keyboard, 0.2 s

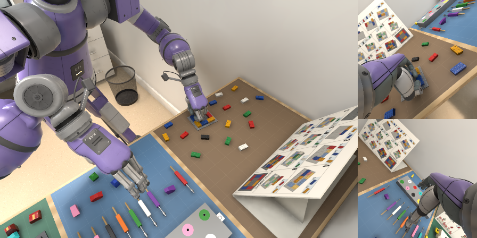R -140 430 231, 0 100 0, 85 0 -52, 96, tips 15 -12 123, 21 106 124, 4 106 125, -13 107 122. L 40 640 579, 0 100 0, -49 0 87, 3, tips 18 -34 106, 19 -60 108, 6 -43 74, -10 -40 66. Base. Camera 655, -3 75 67, 100 4 0

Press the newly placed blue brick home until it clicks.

L> a1 f12 x1
